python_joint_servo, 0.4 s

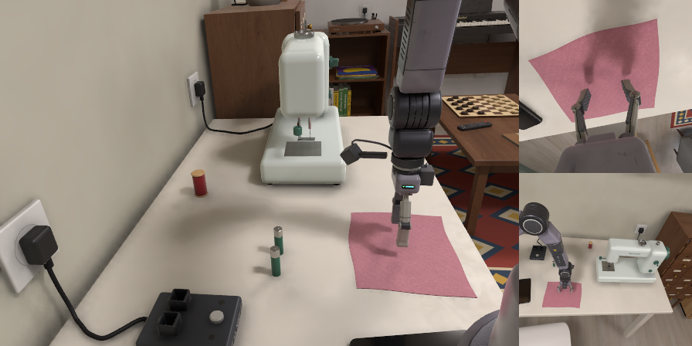R joints -1 59 108 0 14 -87, 413 7 784, -1 0 -100, 100 -4 -1, 53. Camera -118 137 1156, 88 15 -45, 14 -99 -7
arm.servo_j([-0.017, 1.029, 1.886, 0.004, 0.238, -1.518])
arm.gripper.move(0.053)

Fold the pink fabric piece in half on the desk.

arm.servo_j([0.004, 1.056, 1.911, 0.003, 0.185, -1.536])
